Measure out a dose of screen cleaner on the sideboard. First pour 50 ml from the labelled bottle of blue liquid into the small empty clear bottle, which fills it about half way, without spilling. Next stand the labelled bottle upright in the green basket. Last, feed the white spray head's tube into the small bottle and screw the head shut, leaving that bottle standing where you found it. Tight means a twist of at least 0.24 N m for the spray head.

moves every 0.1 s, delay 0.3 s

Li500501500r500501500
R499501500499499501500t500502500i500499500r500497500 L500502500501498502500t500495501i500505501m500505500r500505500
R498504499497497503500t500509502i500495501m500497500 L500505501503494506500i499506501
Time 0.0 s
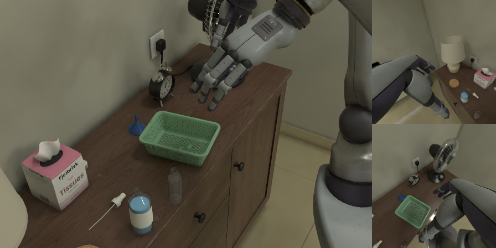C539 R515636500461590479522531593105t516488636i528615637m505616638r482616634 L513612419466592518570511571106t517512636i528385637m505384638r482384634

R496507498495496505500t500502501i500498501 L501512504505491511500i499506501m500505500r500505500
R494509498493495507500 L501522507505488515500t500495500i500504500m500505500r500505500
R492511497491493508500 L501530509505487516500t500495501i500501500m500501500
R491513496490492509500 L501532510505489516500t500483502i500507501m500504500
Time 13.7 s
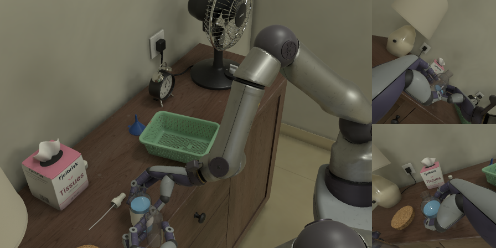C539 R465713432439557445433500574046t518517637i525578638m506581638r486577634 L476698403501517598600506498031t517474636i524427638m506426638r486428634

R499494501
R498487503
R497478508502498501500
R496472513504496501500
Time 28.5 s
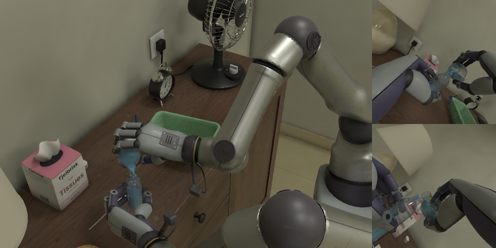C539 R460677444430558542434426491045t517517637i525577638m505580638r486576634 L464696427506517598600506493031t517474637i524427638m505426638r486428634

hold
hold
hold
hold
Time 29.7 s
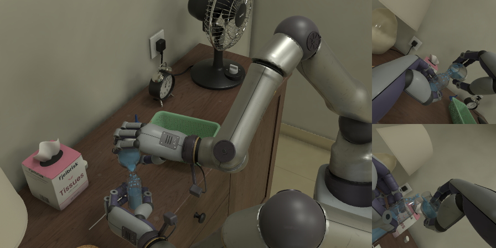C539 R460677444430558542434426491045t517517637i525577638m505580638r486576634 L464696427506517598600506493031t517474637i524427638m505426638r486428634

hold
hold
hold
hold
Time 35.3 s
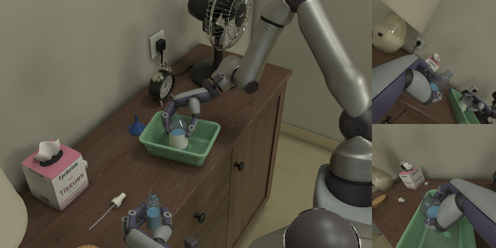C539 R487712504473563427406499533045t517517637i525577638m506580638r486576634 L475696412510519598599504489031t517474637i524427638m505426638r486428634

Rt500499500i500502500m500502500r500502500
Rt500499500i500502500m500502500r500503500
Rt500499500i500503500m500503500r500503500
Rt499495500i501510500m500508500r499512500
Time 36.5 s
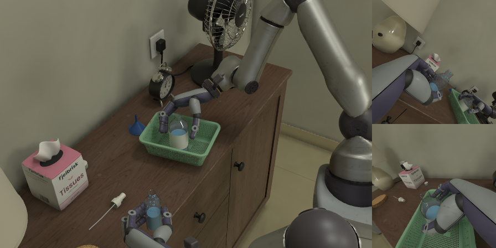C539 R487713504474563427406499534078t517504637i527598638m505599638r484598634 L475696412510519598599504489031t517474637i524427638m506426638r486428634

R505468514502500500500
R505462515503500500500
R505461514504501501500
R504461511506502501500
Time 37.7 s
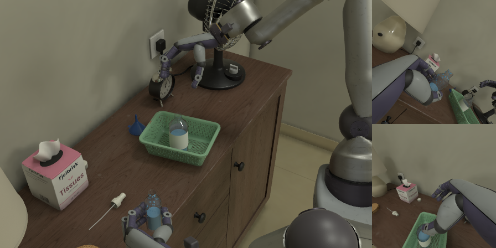C539 R490671513467579449408485536078t517504637i527598638m506599638r484599634 L475696412510519598599504489031t517474637i524427638m506426638r486428634

R500500500500500500500
hold
hold
Ri500501500
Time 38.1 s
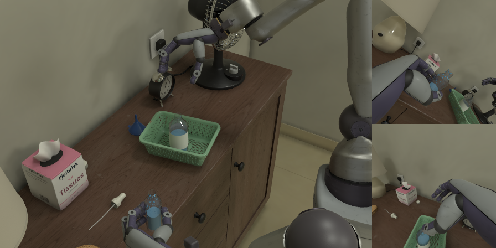C539 R489668512466581451408483536078t517504637i527598638m505599638r484599634 L475696412510519598599504489031t517474637i524427638m505426638r486428634

Rt500496501i500505501m500503500r501494500
Rt500490500i501511500m500509500r502476495
Rt500486499i501511500m500514500r504451482
Rt500488498i501511498m500514499r504441459
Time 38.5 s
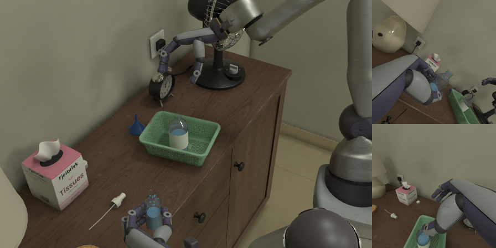C539 R489668512466581452408483536078t517504637i527599638m505599638r484599634 L475696412510519598599504489031t517474637i524427638m505426638r486428634

Ri501507499m500509500r503458464
hold
Rr500495490
Rr500497493
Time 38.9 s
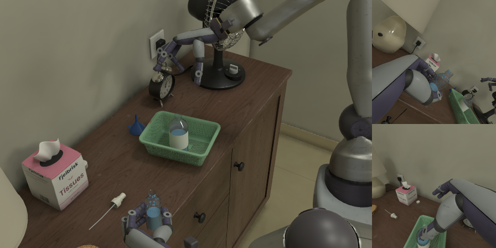C539 R489668512466581452408483536105t517490636i528612638m506613638r489542608 L475696412510519598599504489031t517474637i524427638m505426638r486428634

hold
hold
hold
hold
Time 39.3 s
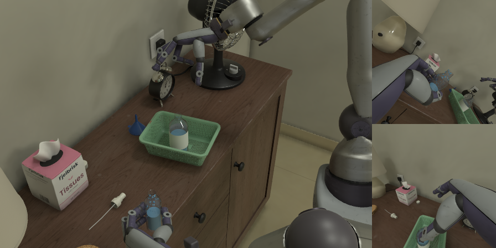C539 R489668512466581452408483536105t517488635i528615637m505616638r489531590 L475696412510519598599504489031t517474637i524427638m506426638r486428634

R497500498
R490501492501500499500
R481501483502500497500
R472501472503500496500
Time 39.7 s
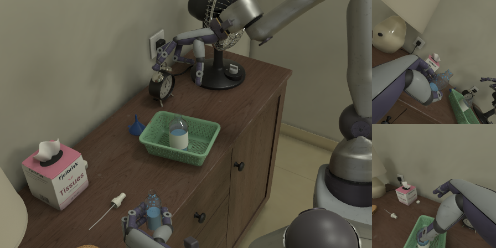C539 R489668512466581452408483536105t517488635i528615637m506616638r489530588 L475696412510519598599504489031t517474637i524427638m506426638r486428634

R466499463505500497500
R464497456505500497500
R465494451505501498500
R470492450506501499500
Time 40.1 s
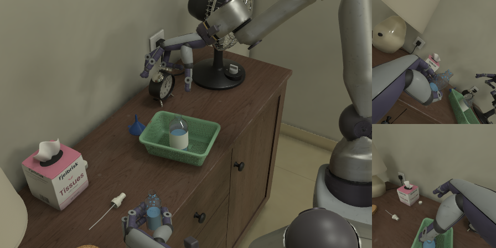C539 R478669501470584456408486536105t517488635i528615637m506616638r489530588 L475696412510519598599504489031t517474637i524427638m506426638r486428634

R476491453505501501500
R483492463504501501500
R490494477
R496497489
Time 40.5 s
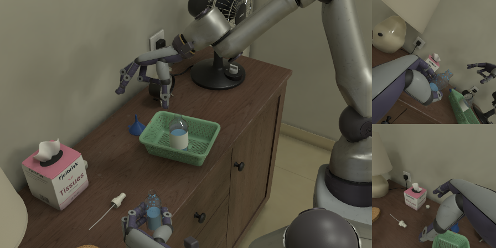C539 R466667482472588462408485535105t517488635i528615637m505616638r489530588 L475696412510519598599504489031t517474637i524427638m506426638r486428634

hold
hold
R500500501
hold
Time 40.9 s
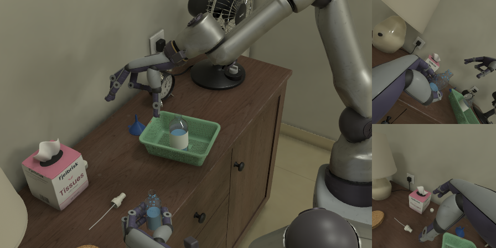C539 R462665473471589465408484536105t517488635i528615637m506616638r489530588 L475696412510519598599504489031t517474637i524427638m506426638r486428634

hold
hold
hold
R496505494501501499500t500508502i500498501m500497500
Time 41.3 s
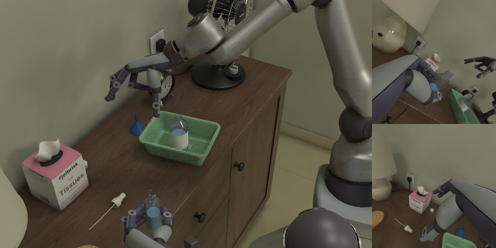C539 R462665474471589465408484536105t517488635i528615637m506616638r489530588 L475696412510519598599504489031t517474637i524427638m505426638r486428634

R492512488501501498500t500514502i499492501m500492500
R488522482502502497500t500516501i499489500m500489499
R485529480502504496500t500512500i499489500m500489500
R484533478502504495500t500510500i499490500m500488500
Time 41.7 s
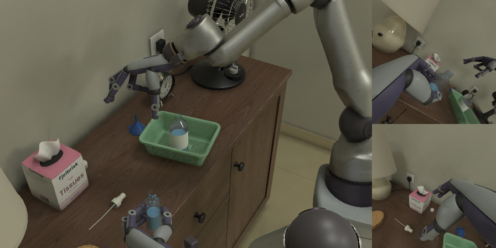C539 R461667472471589465408485536105t517491636i528614638m506614638r489530588 L475696412510519598599504489031t517474637i524427638m505426638r486428634

R486534480502504495500t500511500i499488500m500488500
R487536481502505495500t500513500i499489500m500488500
R488538482503505494500t500505500i499490500m500488500
R489539484503505494500t500503500i499490500m500490500
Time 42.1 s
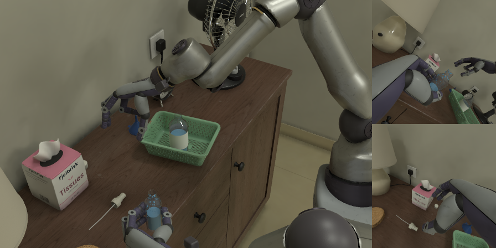C539 R455679463476592469409490540076t517508637i527600638m505600638r489530588 L475696412510519598599504489031t517474637i524427638m506426638r486428634

R490540486502506495500t500502500i500495500m500495500
R492540489502506495500i500495500m500497500
R493538491503505495500t500503500
R496532494503505496500t500505499i500495499m500495499r500500499
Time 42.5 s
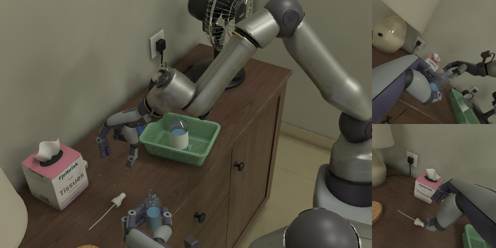C539 R450696456482595475412496547054t517516637i526587638m505586638r489530588 L475696412510519598599504489031t517474637i524427638m505426638r486428634

R498524497502504498500t500501500i500499500m500499500r500501500
R499512499r500500501
Ri500502500r500500501
R500500500500500500500
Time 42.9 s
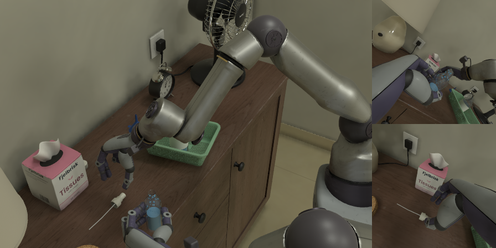C539 R448712453487597479416500554046t517520637i525582638m505583638r489530588 L475696412510519598599504489031t517474637i524427638m505426638r486428634

hold
R500501500t500503500i500497500m500497500
R500507500t500505499i500498500m500498499r500500499
R499515499t501514498i500494499m500493498r500499496
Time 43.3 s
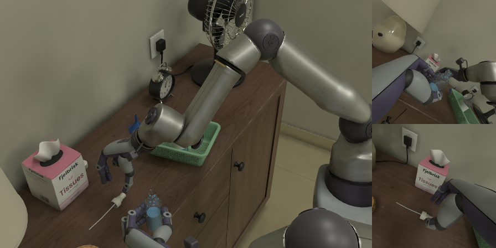C539 R448714453487597480416500555048t517519637i525584638m506583638r489531589 L475696412510519598599504489031t517474637i524427638m506426638r486428634

R498520499t500501500i500500501m500499500r500500499
R498521498500499500500t500508499i500495500m500495500r500499498
R498520497t499495501i500500501m500501501r500501502
R499518497
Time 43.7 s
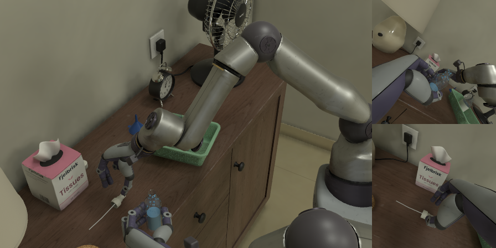C539 R447718452487597480416500555036t517527636i525580637m505579637r489530587 L475696412510519598599504489031t517474637i524427638m505426638r486428634

R499514498
R499510498r500500501
R499505499m500501500
hold
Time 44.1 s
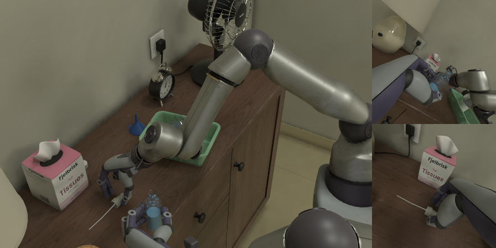C539 R447726451487597480416500554038t516525637i525579638m506579638r489531588 L475696412510519598599504489031t517474637i524427638m505426638r486428634

hold
Rt500503500i500495499m500498500
Rt500506500i499493499m500495500
hold
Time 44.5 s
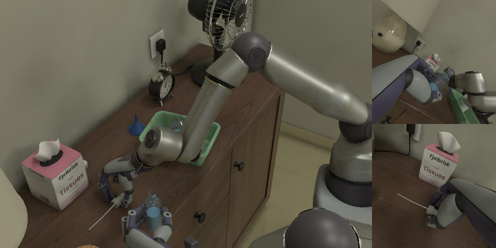C539 R447728451487597480416500554039t516523637i525579638m506580638r489531588 L475696412510519598599504489031t517474637i524427638m505426638r486428634

Rt500505500i500496500m500495500
Rt500504500i500496500m500496500
Rt500504500m500496500
Rt500504500i500496500m500496500
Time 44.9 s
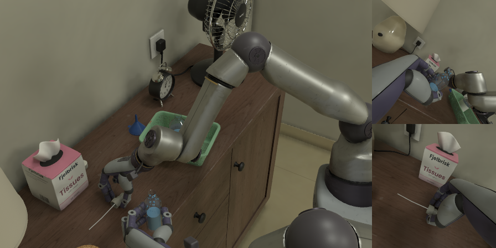C539 R447728451487597480416500554028t516529637i524573637m506575638r489531588 L475696412510519598599504489031t517474637i524427638m505426638r486428634

Rt500505500i500496500m500496500
Rt500500499i500501500m500496500
Rt500499500m500496500
Rm500495500
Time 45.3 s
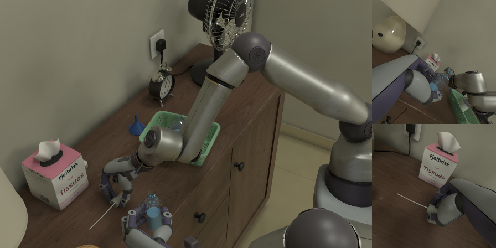C539 R447728451487597480416500554021t516532637i524570638m506570638r489531588 L475696412510519598599504489031t517474637i524427638m506426638r486428634

Rt501505499i500497499m500500499r500500499
Rt501513497i499494499m500498499r500499496
Rt501518495i499491498m500496497r500498495
Rm500493497r500499495
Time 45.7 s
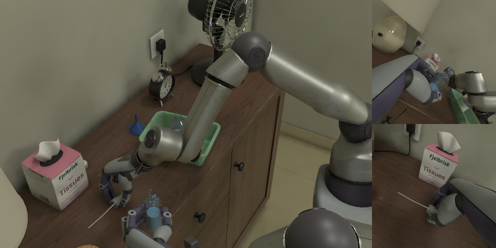C539 R447728451487597480416500554021t516531637i524571638m506566638r489531588 L475696412510519598599504489031t517474637i524427638m505426638r486428634

Ri499491498r500499495
Rr500499495
Ri499491497r500499495
Rr500499495
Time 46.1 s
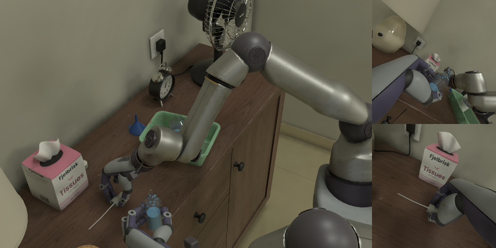C539 R447728451487597480416500554017t517535636i524570638m505567637r489529583 L475696412510519598599504489031t517474637i524427638m506426638r486428634

R500499500r500499495
R501491500501499501500r500499495
R502480499503497503500r500500495
R505467498506494504500
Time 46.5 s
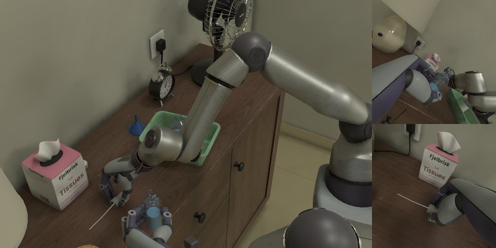C539 R447728451487597480416500554017t516534637i524569638m506567637r489528577 L475696412510519598599504489031t517474637i524427638m505426638r486428634

R509458497508491505500
R512453496510489505500
R513454496512488505500
R516452495515487506500
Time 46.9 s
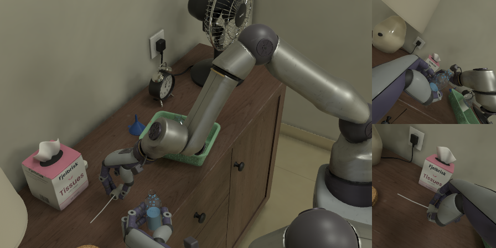C539 R448718451483597485413492548017t516534637i524569638m505567637r489528572 L475696412510519598599504489031t517474637i524427638m506426638r486428634

R519450494517486506500
R522449493519485506500
R523451493521485506500
R525454492523484506500
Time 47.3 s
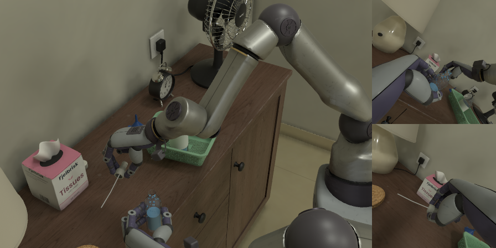C539 R454697449476597501407476528017t516534637i524569638m506567637r489528571 L475696412510519598599504489031t517474637i524427638m506426638r486428634

R526455491525484506500
R526459492527484506500 L499501505500502500500
R526463492529484505500 L499502512501505500500
R524469493530486504500 L499502521502509500500
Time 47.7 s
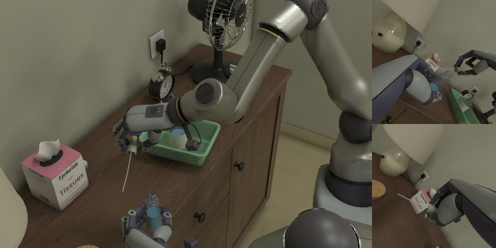C539 R464675447463590525407463495017t516534637i524569638m506567637r489528571 L475696412510519598599504489031t517474637i524427638m506426638r486428634

R522474493531487504500 L499503527502512500500
R518480494530488504500 L499503530502514500500
R516484495530489503500 L500502531501515500500
R513489496530491502500 L501501532500515500500
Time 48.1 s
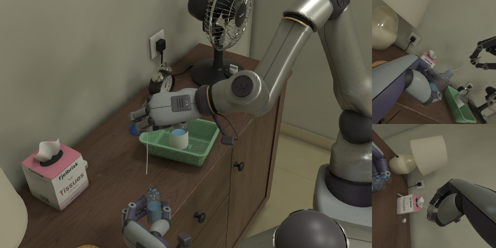C539 R475659445447569550416466459017t516534637i524569638m506567637r489528571 L475697419520517597598504479031t517474637i524427638m506426638r486428634

R511493497529492502500 L502501531500516500500
R507497498523494501500 L503500531499517500500
R503500499517497500500 L504499529498516501500
R501501499509499500500 L504498522498513501500
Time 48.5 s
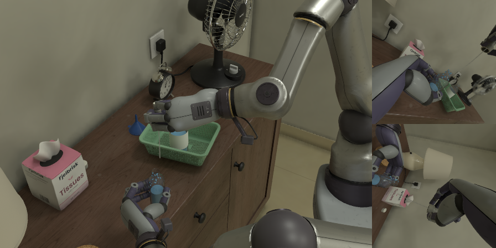C539 R481651444435539565426486435017t516534637i524569638m506567637r489528571 L476697433541516590590505458031t517474637i524427638m505426638r486428634

R500500500 L504499513498509500500
L503499506499504500500
hold
hold
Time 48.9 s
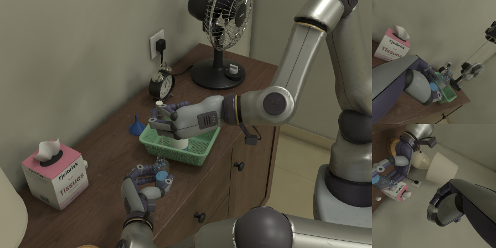C539 R482650443432524569429500430017t516534637i524569638m505567637r489528571 L479697443560519578579504438031t517474637i524427638m505426638r486428634

hold
R501504500498500501500
R502509501496500503500
R502512501
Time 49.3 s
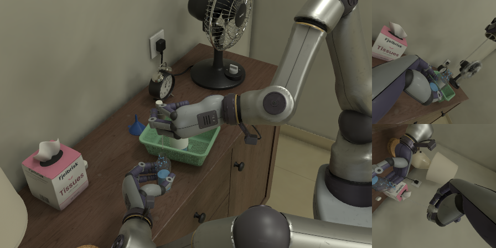C539 R482650443432524569429500430017t516534637i524569638m506567637r489528571 L479697444562519576577504437031t517474637i524427638m506426638r486428634

R500515501499500501500
R500518500
R500522500
R500525500
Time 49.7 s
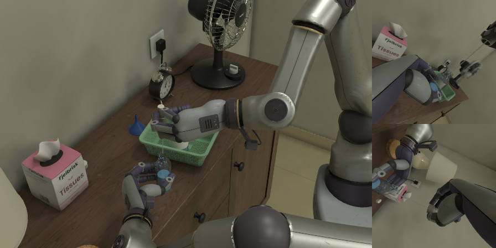C539 R483654444431525568429495430017t516534637i524569638m506567637r489528571 L479697444561519577578504437031t517474637i524427638m506426638r486428634

R499527499
R499527499
R499526500
R500522500
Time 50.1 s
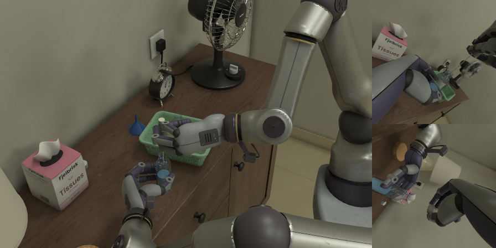C539 R483664444431525568429495430017t516534637i524569638m505567637r489528571 L479697444561519577578504437031t517474637i524427638m505426638r486428634

R500517500
R499509500
hold
hold
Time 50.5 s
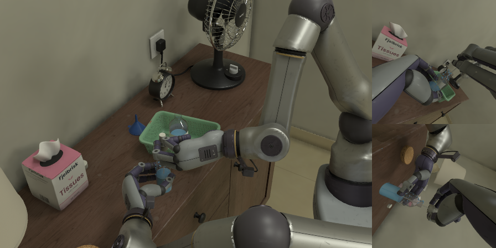C539 R482674443431525568429495430017t516534637i524569638m505567637r489528571 L479697444561519577578504437031t517474637i524427638m505426638r486428634

R501503499500500501500
R501505499500500502500
R500507499
R500507499500500501500
